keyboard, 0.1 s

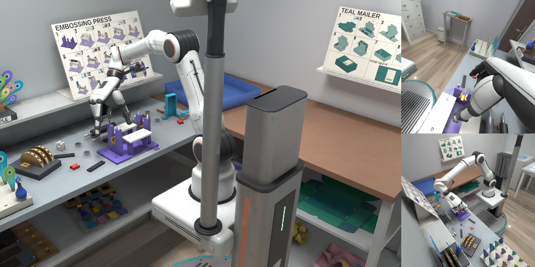R -326 757 1522, 24 94 -24, -68 -1 -74, 90, tips 21 -8 177, 22 145 177, 9 62 106, -14 57 94, -31 56 84. Base. Camera 889, 1 46 89, 100 -2 0

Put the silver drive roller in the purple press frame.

> a1 r4 w4 e3 x17 thumb 0 2 0 index 0 -4 0
